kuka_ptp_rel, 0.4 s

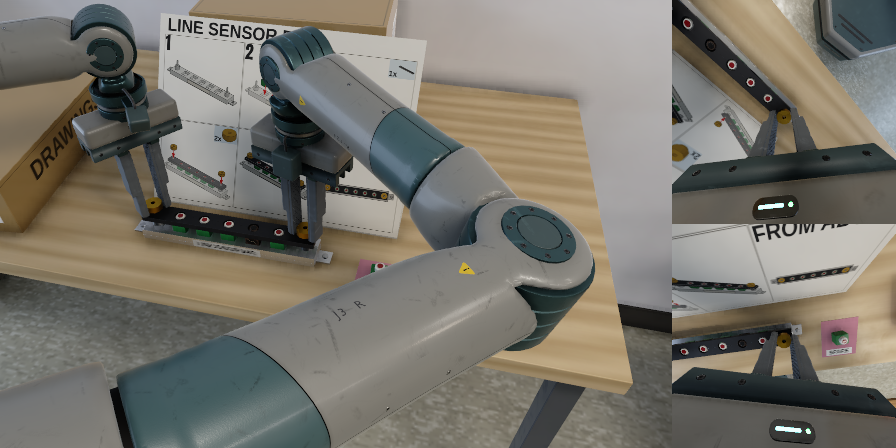R joints 74 61 -69 103 -96 98 70, 579 -412 59, 0 0 -100, -49 -87 0, 24. L joints 89 -10 -88 61 88 -91 -69, 632 -174 60, 0 0 -100, -65 76 0, 25. Torso joints 542. Camera 11 -455 604, 73 0 -69, 0 -100 1

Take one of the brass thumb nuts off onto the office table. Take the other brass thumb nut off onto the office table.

R: PTP_REL {A1 0.46, A2 0.05, A3 -0.70, A4 0.00, A5 0.06, A6 -0.38, A7 -48.46}
R: GRIP(0.0)
L: PTP_REL {A1 -1.13, A2 -0.05, A3 1.97, A4 -0.02, A5 -2.01, A6 -1.33, A7 48.35}
L: GRIP(0.0)
